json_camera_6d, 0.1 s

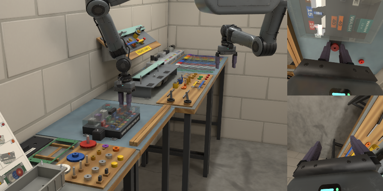R 487 -175 2078, 0 96 29, -98 6 -20, 94. L -93 48 1755, 1 96 28, -91 -11 39, 30. Base. Camera 610, 0 -96 -29
{"right": {"position": [0.487, -0.175, 2.078], "rotation": [0.205, 0.283, -0.937, -0.979, 0.061, -0.196], "gripper": 0.094}, "left": {"position": [-0.093, 0.048, 1.755], "rotation": [-0.407, 0.263, -0.875, -0.914, -0.105, 0.393], "gripper": 0.030}, "base": [0.000, 0.000, 0.000]}

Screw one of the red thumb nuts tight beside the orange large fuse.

{"right": {"position": [0.487, -0.175, 2.079], "rotation": [0.205, 0.283, -0.937, -0.979, 0.061, -0.196], "gripper": 0.094}, "left": {"position": [-0.093, 0.047, 1.756], "rotation": [0.061, 0.286, -0.956, -0.998, 0.030, -0.055], "gripper": 0.030}, "base": [0.000, 0.000, 0.000]}
